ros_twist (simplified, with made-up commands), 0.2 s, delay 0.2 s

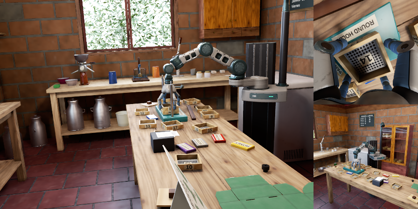R 373 -577 98, 0 0 -100, 76 -65 0, 125, tips 0 -72 158, 72 0 158, 0 72 158, -72 0 158. Base. Camera 2233 138 567, -89 -39 -22, -39 92 -5

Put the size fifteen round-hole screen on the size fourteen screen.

twist: {linear: {x: -0.033, y: 0.128, z: 0.073}, angular: {x: 0.00, y: 0.00, z: -0.04}}
gripper: {position: 0.146}
thumb: {thumb_x: 0.000, thumb_y: 0.005, thumb_z: 0.001}
index: {index_x: 0.000, index_y: 0.000, index_z: 0.000}
middle: {middle_x: 0.000, middle_y: 0.000, middle_z: 0.000}
ring: {ring_x: 0.009, ring_y: 0.000, ring_z: 0.001}
cmd_vel: {linear: {x: 0.000, y: 0.000}, angular: {z: 0.00}}
